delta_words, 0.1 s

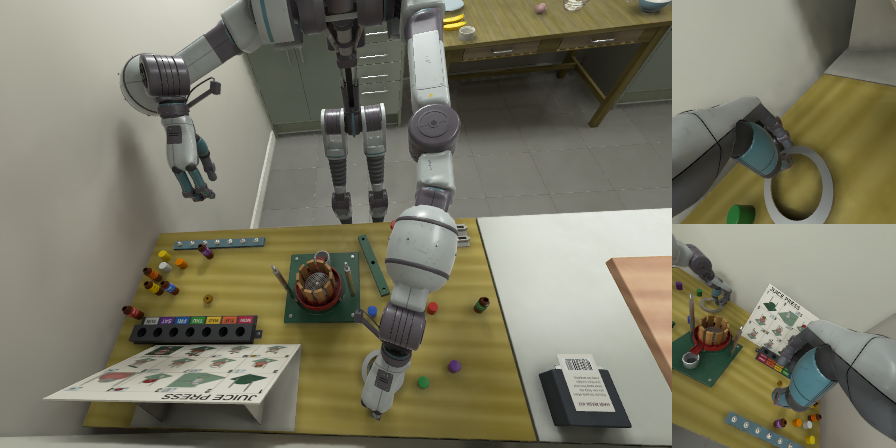R -395 540 514, 0 100 -2, -2 -2 -100, 41, tips 21 27 153, 34 89 154, 9 88 155. L -4 877 75, 1 100 0, 36 0 93, 6, tips 21 -45 153, 33 -71 154, 9 -70 154. Base. Camera 899, -10 82 56, 99 13 0

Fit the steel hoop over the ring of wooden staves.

R right 0 close 1t500500500i500500500m500500500 L right 1 up 15 near 1 tipaway 0 close 6t503478491i498511496m499511495 B500500500
